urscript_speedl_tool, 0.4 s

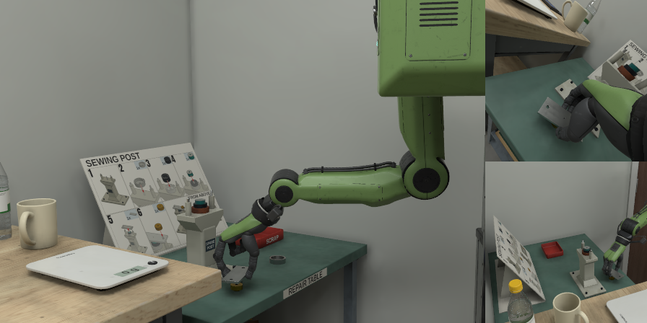R -20 442 1353, -1 100 5, -95 -3 30, 36, tips 15 21 124, 23 71 125, 6 71 125, -10 42 56. Base. Camera 1265, 0 14 99, 100 2 0

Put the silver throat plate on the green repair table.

speedl(in_tool([0.001, -0.001, 0.043, 0.00, 0.01, -0.03]), a=5)
rq_move(198)
set_thumb([0.000, 0.000, 0.000])
set_index([0.000, 0.000, 0.000])
set_middle([0.000, 0.000, 0.000])
set_ring([0.000, 0.000, 0.000])
set_base([0.000, 0.000, 0.000])
